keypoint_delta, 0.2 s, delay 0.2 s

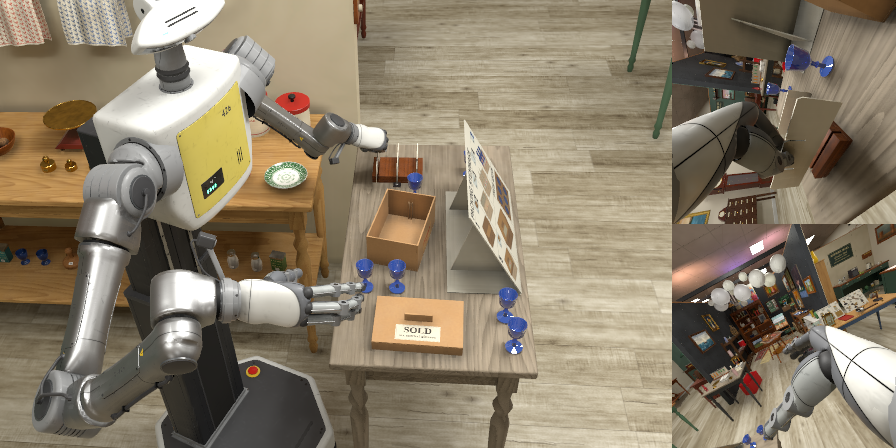R -64 828 800, 59 43 69, 79 -14 -59, 104, tips 9 -10 133, 25 112 135, 7 113 135, -11 113 131. L 52 1345 1855, 15 74 65, -99 6 16, 0, tips 18 -45 133, 18 -56 135, 7 -47 69, -11 -45 61. Base. Camera 2238, -4 66 75, 100 6 0

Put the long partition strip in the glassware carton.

R500500500499500500499500500 L508438443505502497504502496t505463479i508537475m500499499r500498499 B500500500
